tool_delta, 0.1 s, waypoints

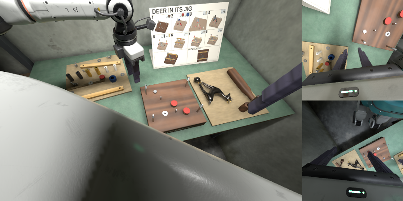R 275 216 84, 0 100 0, -91 0 42, 128. L -76 394 359, 1 100 0, 57 0 -82, 44. Base. Head 25 59. Camera 535, 0 86 51, 100 0 0

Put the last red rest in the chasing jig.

R500500498500500500500 L471447513501499463500 B500500500
